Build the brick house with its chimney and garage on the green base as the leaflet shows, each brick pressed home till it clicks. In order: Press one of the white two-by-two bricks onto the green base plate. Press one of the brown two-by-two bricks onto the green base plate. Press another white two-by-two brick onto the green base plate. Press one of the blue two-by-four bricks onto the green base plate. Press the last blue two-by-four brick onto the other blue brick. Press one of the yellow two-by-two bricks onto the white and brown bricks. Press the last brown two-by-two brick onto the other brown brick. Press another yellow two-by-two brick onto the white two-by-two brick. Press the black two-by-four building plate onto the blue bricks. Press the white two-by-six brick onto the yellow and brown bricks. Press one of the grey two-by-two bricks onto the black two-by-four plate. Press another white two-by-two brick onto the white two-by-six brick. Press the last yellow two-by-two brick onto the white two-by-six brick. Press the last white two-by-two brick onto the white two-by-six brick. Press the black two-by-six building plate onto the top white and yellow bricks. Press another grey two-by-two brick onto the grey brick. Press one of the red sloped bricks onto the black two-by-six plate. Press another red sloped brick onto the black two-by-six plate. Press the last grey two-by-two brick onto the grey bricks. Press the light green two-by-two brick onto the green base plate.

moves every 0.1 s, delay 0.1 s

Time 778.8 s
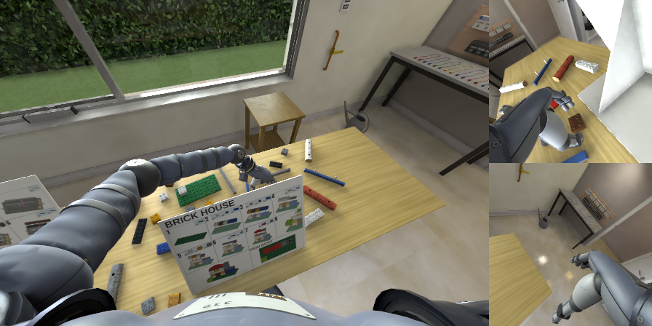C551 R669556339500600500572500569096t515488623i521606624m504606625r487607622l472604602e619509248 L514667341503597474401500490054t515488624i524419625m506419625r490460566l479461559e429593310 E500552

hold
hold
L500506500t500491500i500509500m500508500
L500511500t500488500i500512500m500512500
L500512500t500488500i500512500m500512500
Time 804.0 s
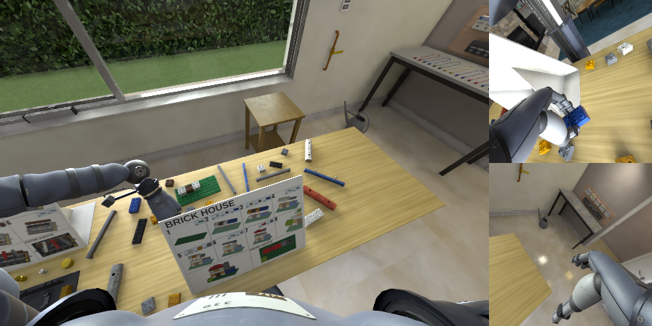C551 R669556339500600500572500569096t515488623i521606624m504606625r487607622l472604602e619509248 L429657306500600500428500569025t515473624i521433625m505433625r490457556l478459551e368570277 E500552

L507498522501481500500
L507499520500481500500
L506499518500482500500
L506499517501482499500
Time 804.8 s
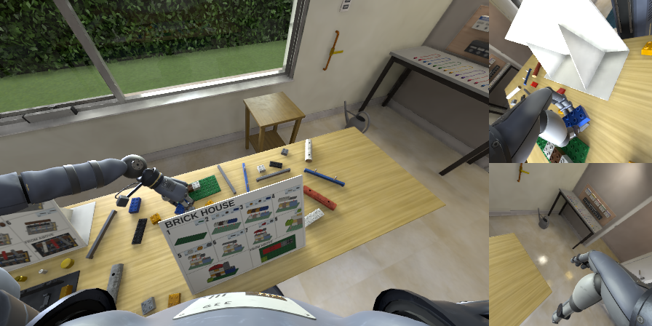C551 R669556339500600500572500569096t515488623i521606624m504606625r487607622l472604602e619509248 L435657322500600500401500514025t515473624i521433625m505433625r490457556l478459551e368570277 E500552

L504501511500482500500e499496500
L504501510501482500500t503458479
L505500510501481500500
L505501510500481500500
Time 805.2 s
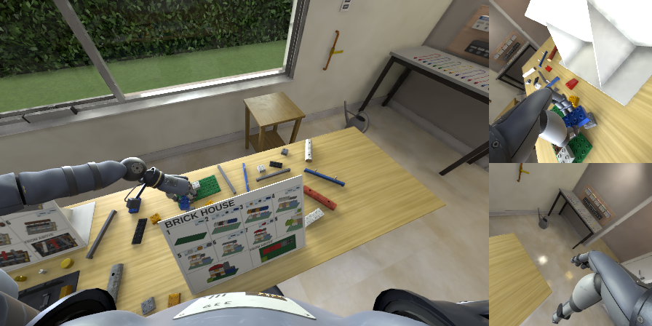C551 R669556339500600500572500569096t515488623i521606624m504606625r487607622l472604602e619509248 L437657326500600500401500489025t514473624i521433625m505433625r490457556l478459551e367569277 E500552

L504501511500481500500
L505501511500482500500
L505500510501483500500
L503500505500489499500e501493504
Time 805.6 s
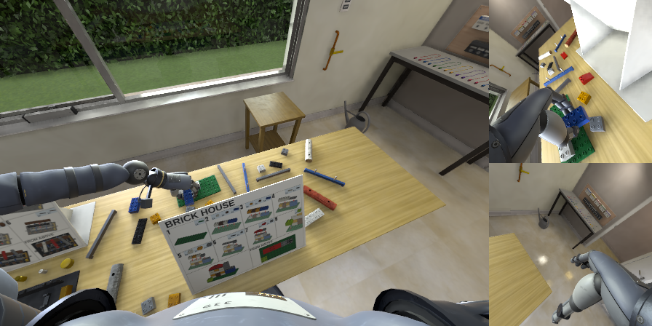C551 R669556339500600500572500569096t515488623i521606624m504606625r487607622l472604602e619509248 L439657331500600500407500462025t513473624i521433625m505433625r490457556l478459551e368567277 E500552

L501500502500496499500e501495503
hold
hold
hold
hold
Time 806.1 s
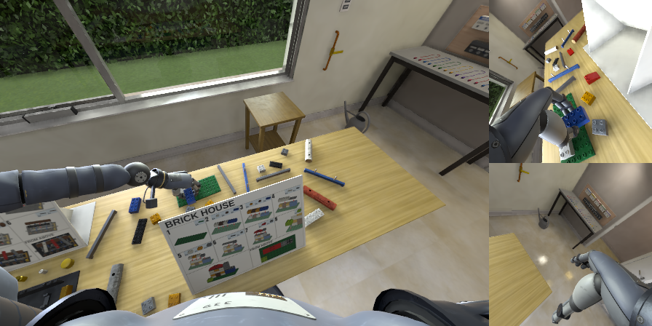C551 R669556339500600500572500569096t515488623i521606624m504606625r487607622l472604602e619509248 L439658332501600500410501456025t513473624i521433625m505433625r490457556l478459551e368566279 E500552

L502501504500492501500
L503501508500484501500
L505500510500481500500
L505501511500481500500
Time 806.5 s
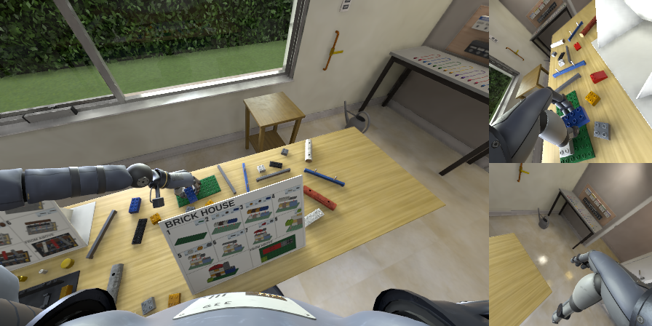C551 R669556339500600500572500569096t515488623i521606624m504606625r487607622l472604602e619509248 L440658335500600500418500443025t513473624i521433625m505433625r490457556l478459551e369565280 E500552

L505501511500481500500
L504500511500481500500
L504500512501480499500
L505501511501480499500
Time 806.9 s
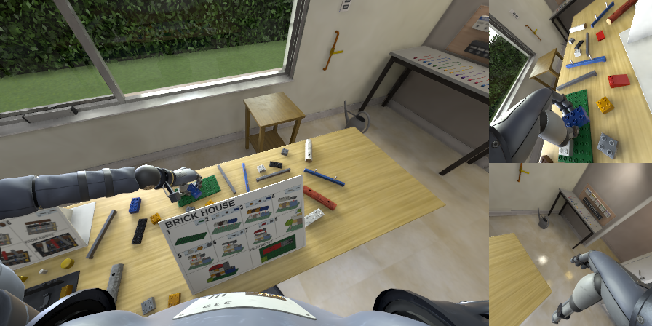C551 R669556339500600500572500569096t515488623i521606624m504606625r487607622l472604602e619509248 L443658340500600500440500420025t513473624i521433625m505433625r490457556l478459551e370574279 E500552

L505501511500481500500
L505501511500481500500
L505501511500481500500
L504501510500481500500
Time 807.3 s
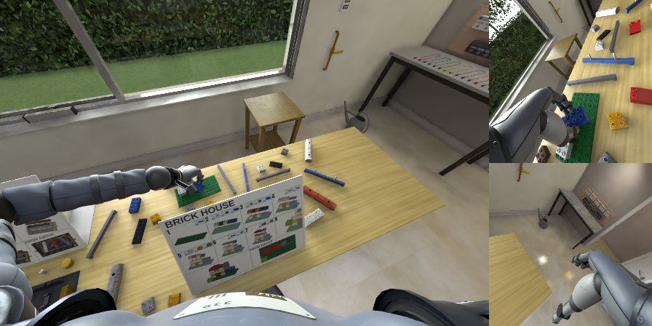C551 R669556339500600500572500569096t515488623i521606624m504606625r487607622l472604602e619509248 L445659344501600500463500407025t513473624i521433625m505433625r490457556l478459551e372579280 E500552

L504501510500481500500
L505501511500482501500
L505501511500482501500
L505501510500481500500e515510512
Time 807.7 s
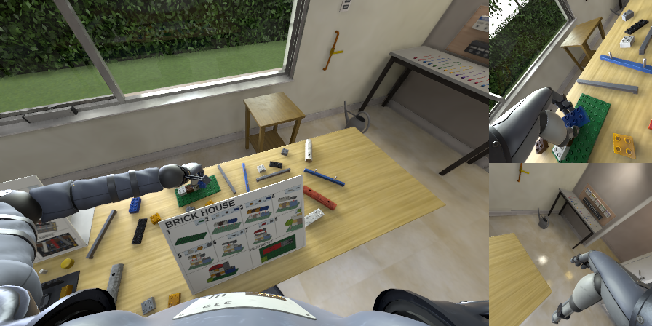C551 R669556339500600500572500569096t515488623i521606624m504606625r487607622l472604602e619509248 L447659349500600500490500400025t513473624i521433625m505433625r490457556l478459551e377585283 E500552

L505501510500481500500e516509513
L505501511500481500500
L504501510500482500500
L504501509500484500500
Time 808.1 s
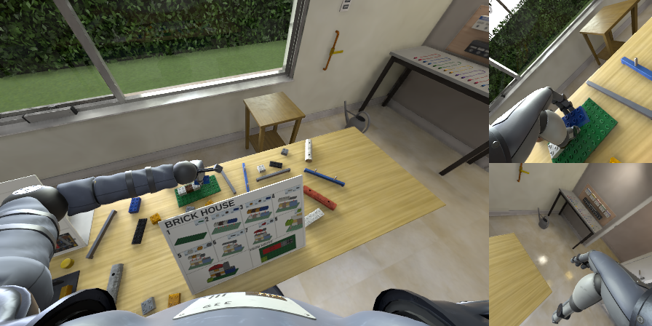C551 R669556339500600500572500569096t515488623i521606624m504606625r487607622l472604602e619509248 L449660354501600500519500402025t513473624i521433625m505433625r490457556l478459551e384590289 E500552

L504502508500486501500t506457479i500525491
L503503507500488501500
L502503505500491500500
L502504503500494500500i496522492m500523489
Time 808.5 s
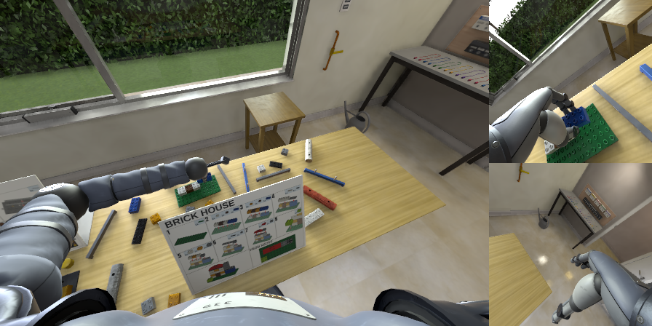C551 R669556339500600500572500569096t515488623i521606624m504606625r487607622l472604602e619509248 L450661357500600500539500408025t512473624i525435625m506433625r490457556l478459551e391594292 E500552

L501504501
L500504500
L500504500t509458479
hold
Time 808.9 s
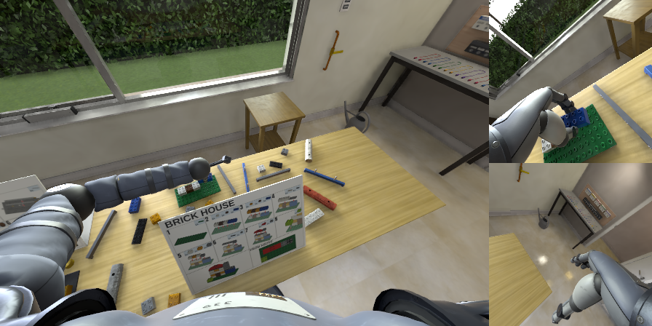C551 R669556339500600500572500569096t515488623i521606624m504606625r487607622l472604602e619509248 L451663358500600500542500409024t510473624i525435625m509432625r490457556l478459551e394595293 E500552

L500501500
Lt510458480i497521492m496524488
hold
hold
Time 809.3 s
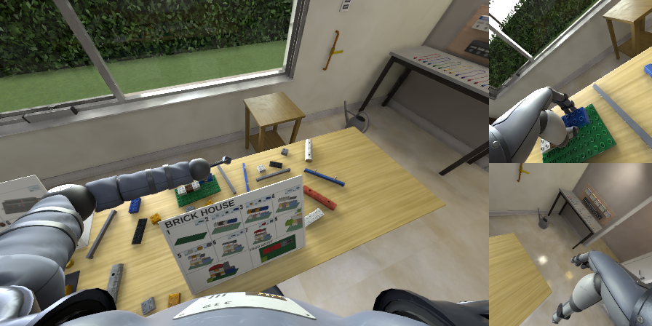C551 R669556339500600500572500569096t515488623i521606624m504606625r487607622l472604602e619509248 L451663358500600500542500409025t512473624i526435625m506433625r490457556l478459551e394596293 E500552

L500501501501495499500t509457479m500522490
L501503502501490499500e507503503
L501504501501489499500t509456478
L500504501500490499500
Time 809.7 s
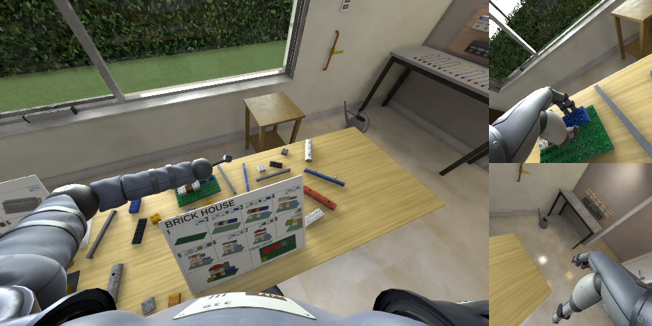C551 R669556339500600500572500569096t515488623i521606624m504606625r487607622l472604602e619509248 L451664358501600502552501415025t514474624i526435625m506433625r490457556l478459551e396597294 E500552

L500507502497494498500
L499510502495498498500
L498510502493500497500
L497509502493500496500
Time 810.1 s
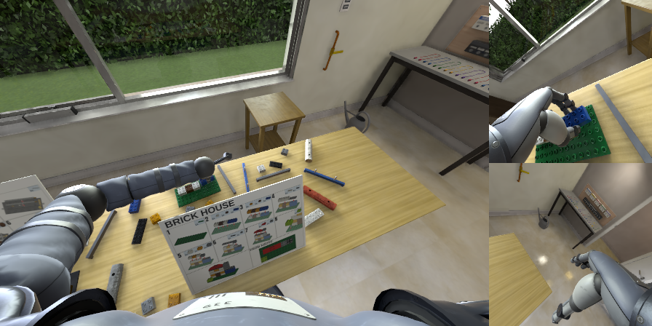C551 R669556339500600500572500569096t515488623i521606624m504606625r487607622l472604602e619509248 L451668359504600496557495418025t516474624i526434625m506434625r490457556l478459551e398598294 E500552

L498506502496500498500
L499504500
L500501497t507457479i495522492
L500502495
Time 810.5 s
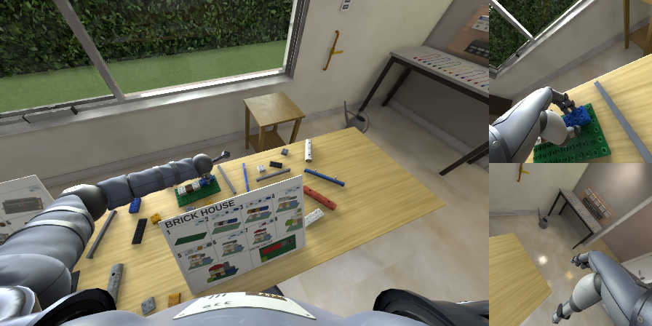C551 R669556339500600500572500569096t515488623i521606624m504606625r487607622l472604602e619509248 L450670359507599491557489418025t516474624i526434625m506434625r490457556l478459551e399599295 E500552

L500503495506500503500
L501504494512500506500
L501506495510500505500
L500509498
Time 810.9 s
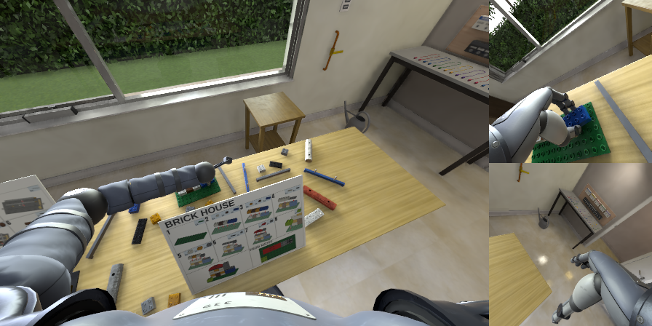C551 R669556339500600500572500569096t515488623i521606624m504606625r487607622l472604602e619509248 L450670358501600502557501418025t517474624i526434626m506434625r490457556l478459551e398600293 E500552

L500511499e503501501
L500514499t505457479i495523491
L500517499t504457478i495524490
L499519499
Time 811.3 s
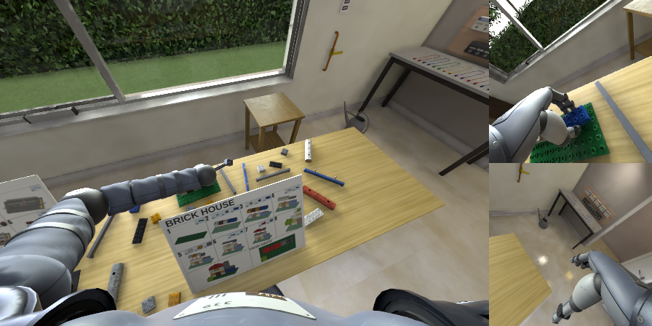C551 R669556339500600500572500569096t515488623i521606624m504606625r487607622l472604602e619509249 L450671359501600505557503418025t516474624i525434625m506434624r490457556l478459551e399601294 E500552

L499519498
hold
hold
L500507498
L500498499
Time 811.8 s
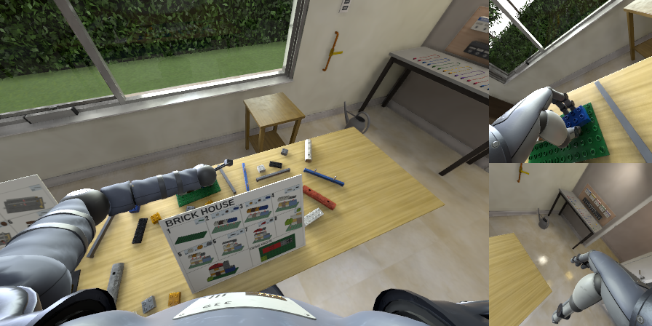C551 R669556339500600500572500569096t515488623i521606624m504606625r487607622l472604602e619509249 L450671359501600505557504418025t516475624i525435625m505435623r490457556l478459551e399601294 E500552

L500496500
L500495500
L500495500
hold
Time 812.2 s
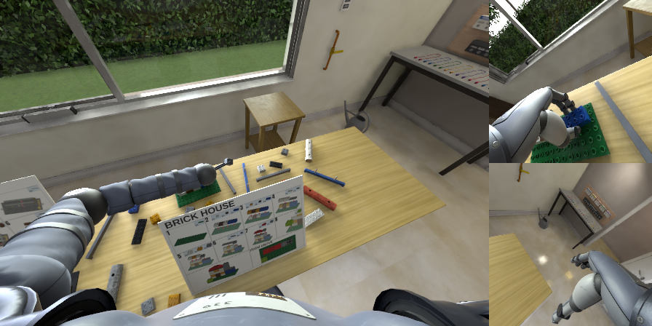C551 R669556339500600500572500569096t515488623i521606624m504606625r487607622l472604602e619509248 L451670358501600503557502418025t516475624i526435625m506435624r490457556l478459551e399600293 E500552

hold
hold
L499500500
hold
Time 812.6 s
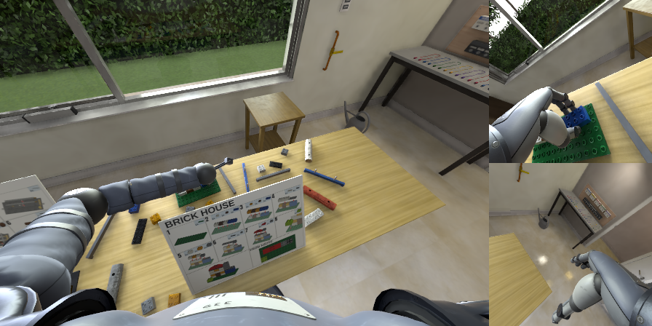C551 R669556339500600500572500569096t515488623i521606624m504606625r487607622l472604602e619509248 L451669358501600504557503418025t516475624i526435625m506435624r490457556l478459551e399600293 E500552

hold
hold
L500497500499504500500
L500493501498508500500
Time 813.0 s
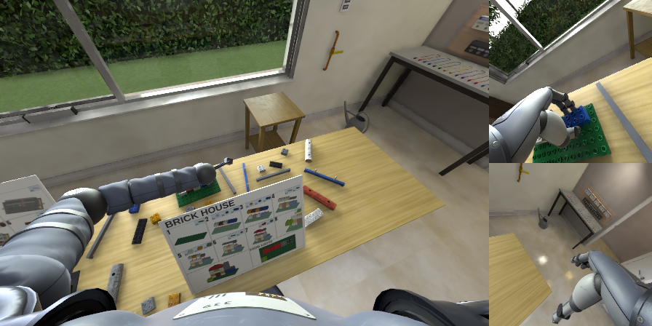C551 R669556339500600500572500569096t515488623i521606624m504606625r487607622l472604602e619509248 L450669358501600504557503418025t516475624i526435625m506435624r490457556l478459551e398600293 E500552

L500491501498510500500
L499493500498510500500
L499500501497506499500
L498508502494502497500e500496503
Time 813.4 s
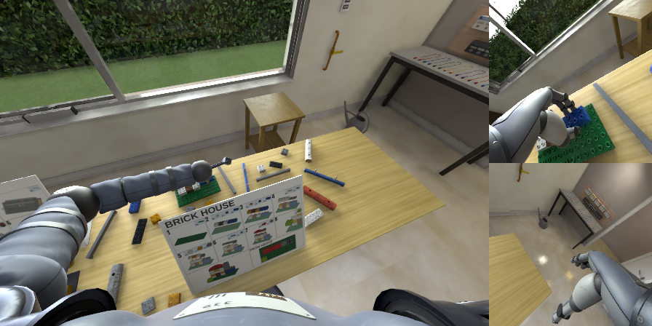C551 R669556339500600500572500569096t515488623i521606624m504606625r487607622l472604602e619509248 L450666358501600501545500411025t516475624i526435625m506435624r490457556l478459551e395597293 E500552

L498511503492500497500
L498509503493500497500
L499506501496500497500
L499503499
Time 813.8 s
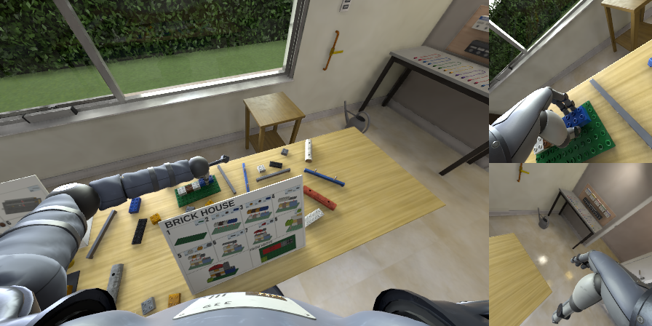C551 R669556339500600500572500569096t515488623i521606624m504606625r487607622l472604602e619509248 L450670359505599491544489411025t516475624i526435625m506435624r490457556l478459551e395596294 E500552

L499501497
L500501496501500501500
L500502495507500504500
L501503495512500506500
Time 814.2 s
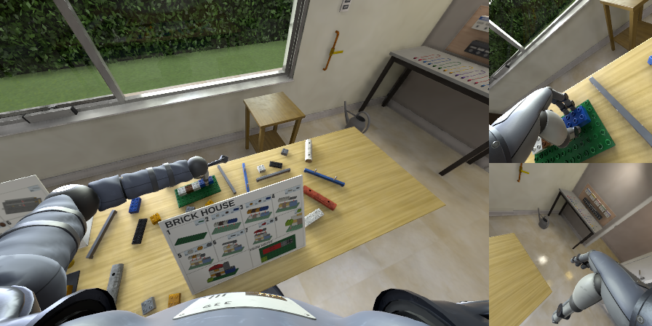C551 R669556339500600500572500569096t515488623i521606624m504606625r487607622l472604602e619509248 L450671358505600492544490410025t516475624i526435625m506435624r490457556l478459551e395597293 E500552

L501505496509500504500
L501508498t506455478
L500510499
L500513499
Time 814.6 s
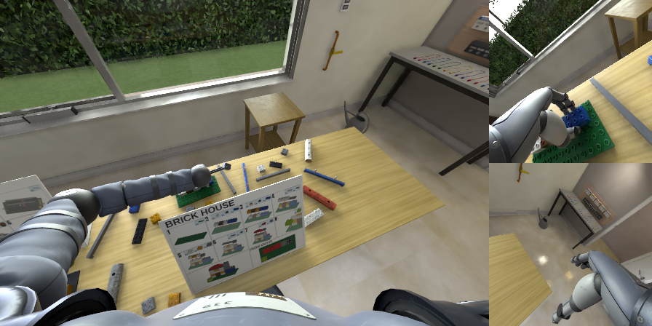C551 R669556339500600500572500569096t515488623i521606624m504606625r487607622l472604602e619509249 L450671358500600503544502410025t515475624i526435625m506435624r490457556l478459551e395599292 E500552

L500516499
L499517498
L499518498
L499518498499500501500
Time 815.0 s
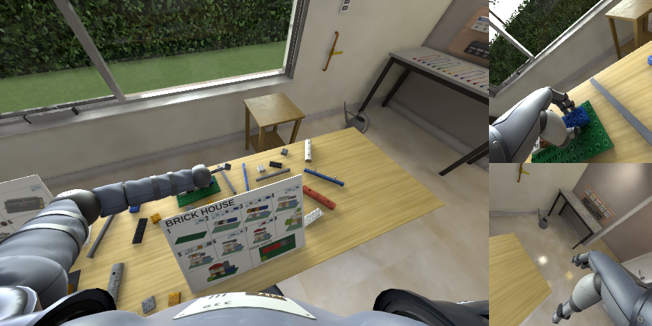C551 R669556339500600500572500569096t515488623i521606624m504606625r487607622l472604602e619509249 L450672359500600503544503410025t515475624i526435625m506435623r490457556l478459551e395600293 E500552

hold
hold
L499509499t504465486i496517494m500515494
L500501499t501487497i498506498m500505498e499497502
L500499500t500501500i500499500m500499500
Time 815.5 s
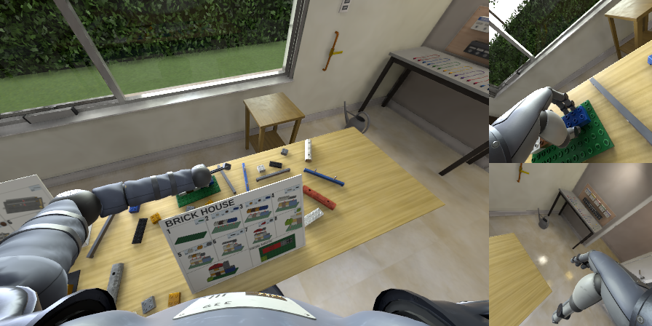C551 R669556339500600500572500569096t515488623i521606624m504606625r487607622l472604602e619509249 L450671358500600503544502410025t515475624i525435625m506435624r490457556l478459551e395599292 E500552

L500498500t500502500i501498500m499498500
L500492499t500502499i501497500m500497500
L500486498t500503499i501496500m500496500
L500485491499501500500t500511500i499488500m500488501r500502504l500501502
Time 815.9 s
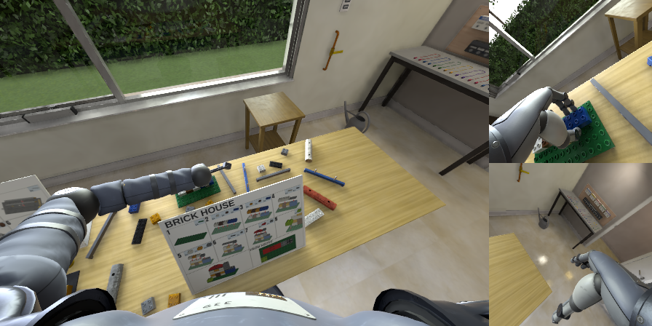C551 R669556339500600500572500569096t515488623i521606624m504606625r487607622l472604602e619509248 L450669357500600502544502410031t515478624i526432625m506432624r490457556l478459551e395598292 E500552

L500488483497501499500i499488501m500488502r500501504l500502505
L500494479t500507501i498491500r500502507l500501504
L500501479
L500505486i499498500m501499500r500500503l500500502
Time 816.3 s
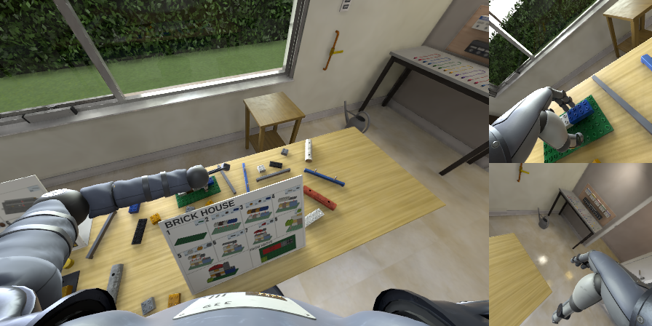C551 R669556339500600500572500569096t515488623i521606624m504606625r487607622l472604602e619509248 L450665350501600500543500410054t515489624i525420625m506420626r490459562l478460555e391596290 E500552

L500508495t500499500r500500502
L501508500r500500502
L501507500l501500502
L501509498499501500500m500498500r500500502e502501502
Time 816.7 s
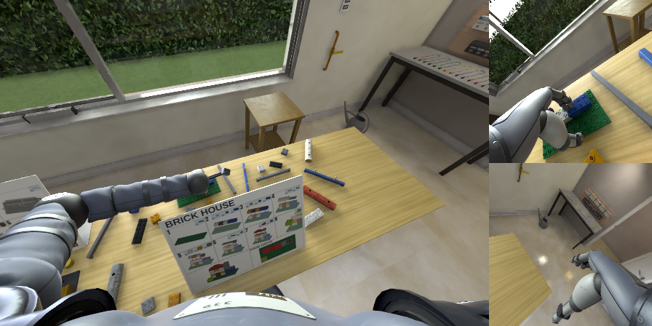C551 R669556339500600500572500569096t515488623i521606624m504606625r487607622l472604602e619509248 L450667348500600501543500410053t515488624i524420625m506420625r490459565l478460557e391598289 E500552

L501512498
L501513498m500498501l500501501
L501514498
L501514497i500498501
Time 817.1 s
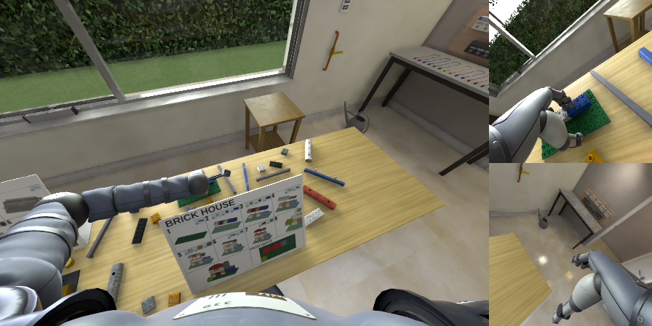C551 R669556339500600500572500569096t515488623i521606624m504606625r487607622l472604602e619509249 L450668348500600502543502410053t515488624i523420625m506419624r490459566l479461559e391598290 E500552

L502514496m501498502
Li501497501
Lm502499502
hold
hold
